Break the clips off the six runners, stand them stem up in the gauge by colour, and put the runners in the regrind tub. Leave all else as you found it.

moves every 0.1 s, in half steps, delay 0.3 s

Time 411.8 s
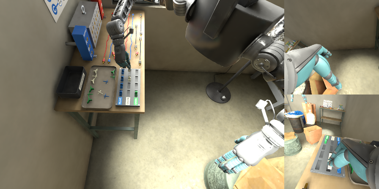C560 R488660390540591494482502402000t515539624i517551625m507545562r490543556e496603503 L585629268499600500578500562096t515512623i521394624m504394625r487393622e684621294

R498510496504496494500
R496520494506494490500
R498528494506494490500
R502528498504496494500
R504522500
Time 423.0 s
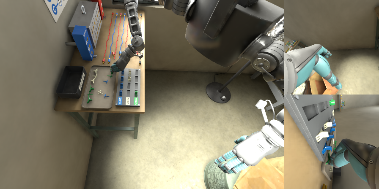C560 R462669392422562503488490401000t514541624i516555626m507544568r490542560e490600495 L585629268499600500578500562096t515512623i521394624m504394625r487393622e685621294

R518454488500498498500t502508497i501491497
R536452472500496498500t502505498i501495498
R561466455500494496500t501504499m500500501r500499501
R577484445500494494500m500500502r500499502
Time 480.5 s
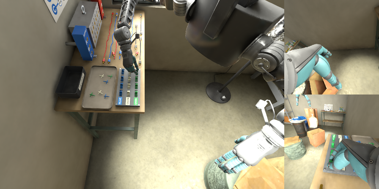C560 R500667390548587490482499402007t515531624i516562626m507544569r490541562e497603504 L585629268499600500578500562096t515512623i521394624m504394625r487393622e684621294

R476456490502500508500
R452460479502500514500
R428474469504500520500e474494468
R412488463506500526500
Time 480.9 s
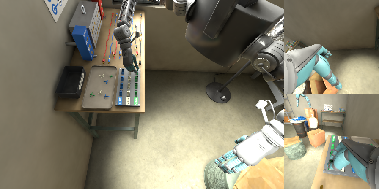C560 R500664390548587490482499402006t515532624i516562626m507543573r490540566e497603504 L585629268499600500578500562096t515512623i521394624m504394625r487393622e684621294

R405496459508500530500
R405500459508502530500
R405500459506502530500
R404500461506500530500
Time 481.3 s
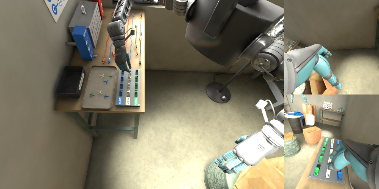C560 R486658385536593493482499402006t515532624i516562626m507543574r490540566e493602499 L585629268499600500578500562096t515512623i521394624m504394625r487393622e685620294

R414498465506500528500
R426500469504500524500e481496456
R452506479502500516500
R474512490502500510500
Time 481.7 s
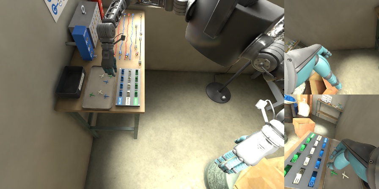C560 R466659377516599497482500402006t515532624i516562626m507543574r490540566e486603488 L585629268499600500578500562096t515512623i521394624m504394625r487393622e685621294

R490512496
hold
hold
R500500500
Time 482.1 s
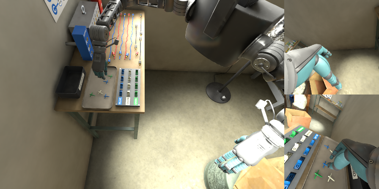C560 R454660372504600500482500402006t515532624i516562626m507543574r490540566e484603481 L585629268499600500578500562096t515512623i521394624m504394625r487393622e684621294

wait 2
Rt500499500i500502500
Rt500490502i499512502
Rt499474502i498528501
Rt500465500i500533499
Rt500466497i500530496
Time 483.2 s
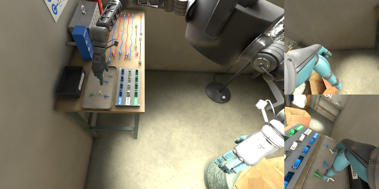C560 R454661372503600500482500402064t515493625i515601625m507543574r490540566e483603480 L585629268499600500578500562096t515512623i521394624m504394625r487393622e684621294

R492510502t500511501i500493501
R482522502t500516500i500488501
R474532504500502500500t500515498i500489500
R470536504t500511493
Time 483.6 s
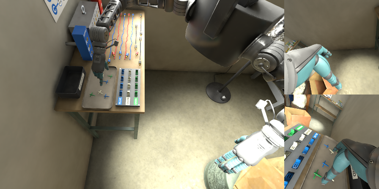C560 R454661372503600500482500402070t515488623i515603625m507543574r490540566e483603480 L585629268499600500578500562096t515512623i521394624m504394625r487393622e684621294

R476530504t501512486i500492489
R484520502t501510485i501488482
R490510502t501511489i501490484
Rt501511495i501491491
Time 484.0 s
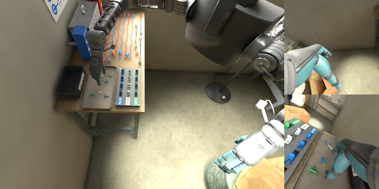C560 R448668373503600500481500402040t515510617i515587624m507543574r490540566e483606479 L585629268499600500578500562096t515512623i521394624m504394625r487393622e684621294

R498502500t501512498i501490498
Rt501510500i501488500
Ri501489500
Ri500495500
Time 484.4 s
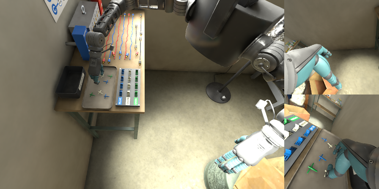C560 R446669373503600500481500402019t517524606i517573607m507543574r490540566e483606478 L585629268499600500578500562096t515512623i521394624m504394625r487393622e684621294

Rt500502500i500499500
Rt499496499i500497499r500500499
Rt500500499i500498500r501500500
Rt500499499
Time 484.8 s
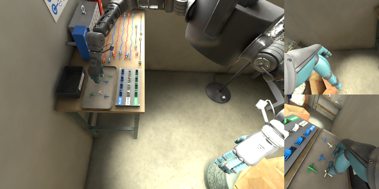C560 R446669373503600500481500402008t518530607i518563608m507543574r490540566e483606478 L585629268499600500578500562096t515512623i521394624m504394625r487393622e684621294

R510504498t501501500r500500501
R522510498i500499499
R528520498500500502500t500501501i500501500
R526526498t500501500i500498500
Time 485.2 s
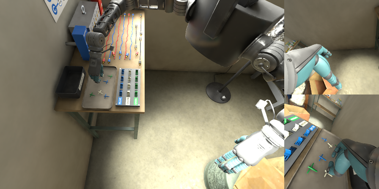C560 R447669373503600500481500402008t517530606i518562608m507543574r490540566e483606478 L585629268499600500578500562096t515512623i521394624m504394625r487393622e684621294

R516528498500502500500t500504499i501496499m500500498r500501498
R506522498t500501500i500500501m499501500r500501500
R500514500t500501500i500502500
Rr500500501
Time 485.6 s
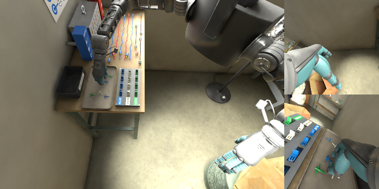C560 R452673373502600500481500402006t518531606i518561608m507543574r490540566e484607479 L585629268499600500578500562096t515512623i521394624m504394625r487393622e684621294

Rm500500501
Ri499502501
Rt500503501i500498501
Rt500504501i500496501
hold
Rt499503500i500495500
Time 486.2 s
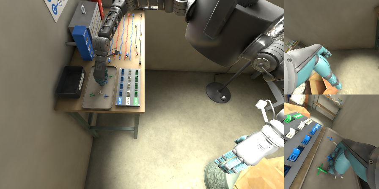C560 R452675372503600499481500402005t518533606i518561607m506544574r490541566e484608479 L585629268499600500578500562096t515512623i521394624m504394625r487393622e684621294

Ri500495500
hold
Rt500502500i500496500
Ri500496500
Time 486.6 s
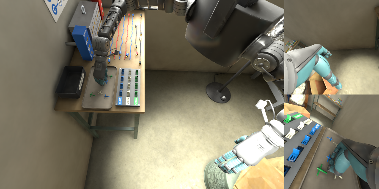C560 R452675372503600499481500402000t518537606i519557607m506544574r490541566e484608479 L585629268499600500578500562096t515512623i521394624m504394625r487393622e684621294

R502502502t500503500
Rt500500499i500499500
R502504502t501502498i501498498m500500498r500500498
Rt501504497i501496497m500500497r500500497
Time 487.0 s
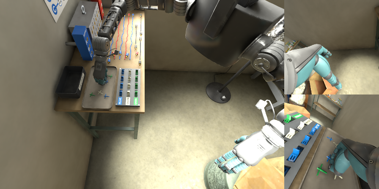C560 R452675372503600499480500402000t517538606i519553608m506543574r490541566e484608479 L585629268499600500578500562096t515512623i521394624m504394625r487393622e684621294

Rm500500497
Rm500500497r500500497
Rm500500497r500500497
Rm500500497
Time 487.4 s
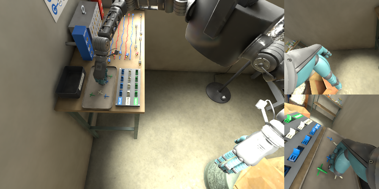C560 R452675372503600499481500402000t518538606i520552607m506544572r490541564e484608479 L585629268499600500578500562096t515512623i521394624m504394625r487393622e684621294

Rm500500497r500500497
hold
R500496502m500500497r500501497
R500488502
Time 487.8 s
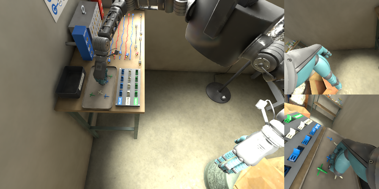C560 R452675372503600500481500402000t518538606i519552607m506544569r490541561e484608479 L585629268499600500578500562096t515512623i521394624m504394625r487393622e684621294

R500480500m500500497r500501498
R498478498
R486474494500498504500
R472472490500496508500m500501499r500501499
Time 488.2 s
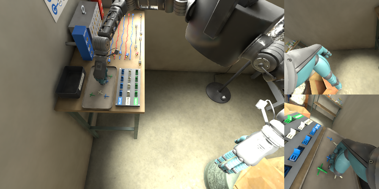C560 R452675373503600500481500402000t518539606i519552607m506544565r490542558e484608479 L585629268499600500578500562096t515512623i521394624m504394625r487393622e684621294

R452464483502492512500
R438456479502490516500
R426450475502490520500
R420452473502490522500
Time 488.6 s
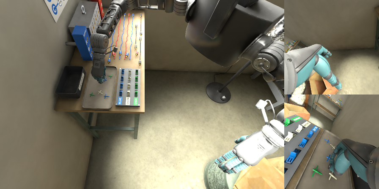C560 R448669371499600500482500402000t518539606i519552607m506544563r490543556e483607477 L585629268499600500578500562096t515512623i521394624m504394625r487393622e684621294

R414462471502488524500e487486446
R406472467502486526500
R398484467504486528500
R398494465504488528500
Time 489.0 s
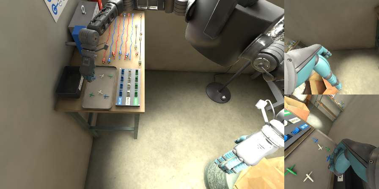C560 R435660367488599501489499401000t518539606i519552607m506545563r490543556e481605470 L585629268499600500578500562096t515512623i521394624m504394625r487393622e684621294

R416516471502490524500
R440544481500492518500
R468564492500496510500
R488570498
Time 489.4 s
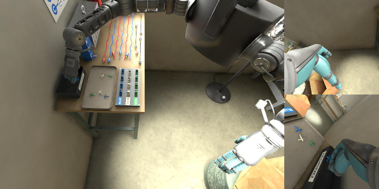C560 R414656360470595501499500400000t518539606i519552607m506545563r490543556e479605456 L585629268499600500578500562096t515512623i521394624m504394625r487393622e684621294

R498558498
R500544500e504512494
R500524500
R500510502
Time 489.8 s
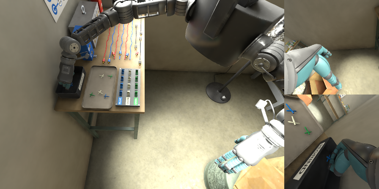C560 R405666358463593499503500400000t518539606i519552607m506545563r490543556e480611447 L585629268499600500578500562096t515512623i521394624m504394625r487393622e684621294

hold
R500500500
Rt500503499
Rt500501499i500499499
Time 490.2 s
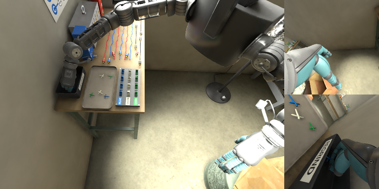C560 R405673358462593499503500400000t518539606i519552607m506545563r490543556e480612446 L585629268499600500578500562096t515512623i521394624m504394625r487393622e685621294

Rt500499500i500501500
Rt500497500i500503500
Rt500495501i499505500
Rt500494501i499508500m500499504r500499504
Rt500496500m500498507r500499505
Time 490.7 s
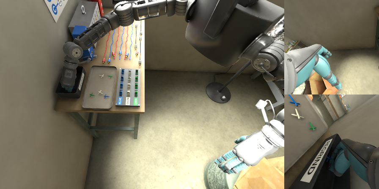C560 R405673358462593499503500400000t518538606i519553607m506545563r490543556e480612446 L585629268499600500578500562096t515512623i521394624m504394625r487393622e685621294

Rt500498500m500498507r500499505
Ri500502501m500500506r500499505
R500484500m500501505r500499505
R500464500r500499504
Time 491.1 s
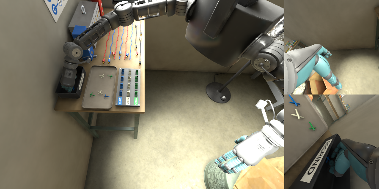C560 R405673358462593499503500400004t518533606i518560607m506543567r490542559e480612446 L585629268499600500578500562096t515512623i521394624m504394625r487393622e685621294

R500438500
R504424500500500498500
R526432492498506490500
R552458483498514478500
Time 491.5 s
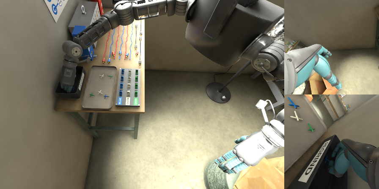C560 R405668357462593499503500400005t518532606i518562608m506543574r490541565e480610447 L585629268499600500578500562096t515512623i521394624m504394625r487393622e685621294

R574484477498518470500
R580496475496520466500e498488510
R580508475496520466500
R576514477496520468500
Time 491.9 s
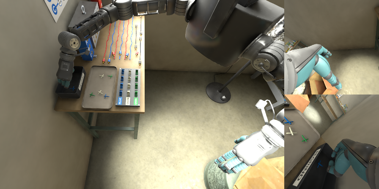C560 R411657356469595500498499400005t518532606i518562608m506544574r490540566e479606450 L585629268499600500578500562096t515512623i521394624m504394625r487393622e684621294

R566534481496518472500
R548556485498514478500
R532558490498508486500
R518542492498504492500
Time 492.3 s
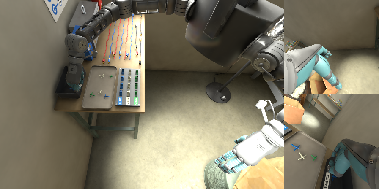C560 R428658351491600501484499401005t518532606i518562608m506544574r490540566e479605452 L585629268499600500578500562096t515512623i521394624m504394625r487393622e684621294

R508522498
R502512500
hold
R500502500
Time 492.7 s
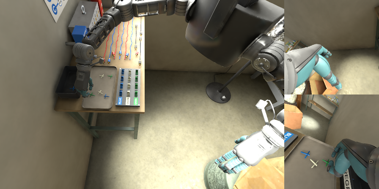C560 R436668348503600499476500403005t518532606i518562608m506544574r490540566e480610451 L585629268499600500578500562096t515512623i521394624m504394625r487393622e684621294

hold
hold
R508512500
R516526500502500500500
R514532500e502504502
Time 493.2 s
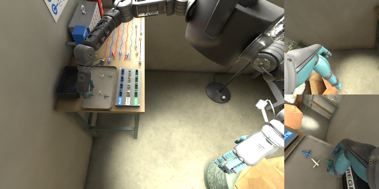C560 R436669348503600499476500403005t518532606i518562608m506544574r490540566e480610451 L585629268499600500578500562096t515512623i521394624m504394625r487393622e684621294

R506528500e500502496
R500516500
hold
hold
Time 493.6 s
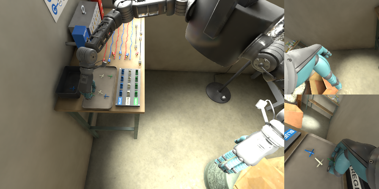C560 R439674348503600500476501403005t518532606i518562608m506544574r490540566e480611451 L585629268499600500578500562096t515512623i521394624m504394625r487393622e685621294

Ri499500500
Rt500505500i500495500
hold
hold
Ri501495500
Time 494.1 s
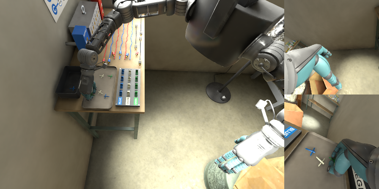C560 R438675348503600500476501403005t518532606i518562608m506544574r490540566e480611451 L585629268499600500578500562096t515512623i521394624m504394625r487393622e684621294

hold
Rt500501500i500496500
Rt500502500i500496500
Rt500502500
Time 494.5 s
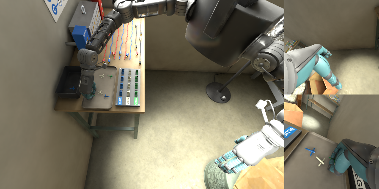C560 R438675348503600500476501403000t518537606i519555607m506544574r490540566e480611451 L585629268499600500578500562096t515512623i521394624m504394625r487393622e684621294

Rt500501500
R500504502t500501499i500499499
Rt501504497i501497497m500500497r500500497
hold
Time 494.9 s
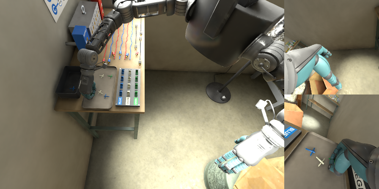C560 R438675348503600500476501403000t518538607i519552608m506544574r490540566e480611451 L585629268499600500578500562096t515512623i521394624m504394625r487393622e684621294

Ri501496498m500500497r500500497
R500500500m500500497r500500497
R502494500t500504499m500500497
R502486500m500500497r500500497
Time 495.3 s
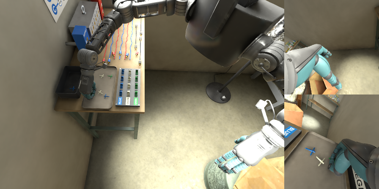C560 R438675348503600500476501403000t518539605i520552607m506544571r490541563e480611451 L585629268499600500578500562096t515512623i521394624m504394625r487393622e684621294

R500478500m500500497r500501497
R496476500
R490472502500498504500m500500497r500501497
R484466506500496508500
